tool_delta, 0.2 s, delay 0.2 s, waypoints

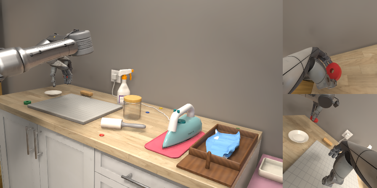R -456 331 1425, 1 100 1, 52 -1 85, 76, tips 11 5 134, 24 97 135, 7 97 135, -11 97 131. L -515 343 1770, 0 100 2, -13 2 -99, 53, tips 13 -15 134, 26 -84 136, 7 -83 135, -11 -76 131. Base. Camera 471, 1 25 97, 100 -5 0

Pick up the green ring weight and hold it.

R591456529500502448499t500500500i500500500m500500500r500500500 L473512492499500510485t501478497i499514498m500507498r500499500 B499501501
